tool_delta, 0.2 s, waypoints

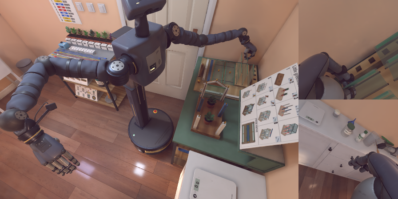R -371 555 170, 0 100 0, 78 0 -63, 96, tips 15 -12 123, 21 106 124, 4 106 125, -13 107 122, -28 104 102. L 757 779 992, 2 100 -8, -93 5 38, 0, tips 15 -38 124, 24 -51 126, 7 -52 124, -10 -40 63, -21 -40 56. Base. Camera 913, -6 79 61, 100 8 0

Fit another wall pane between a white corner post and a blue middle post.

R500500500t500500500i500500500r500500500 L501500485500500500501t502483493i497510496m499506497r500500497l500500498 B500500500
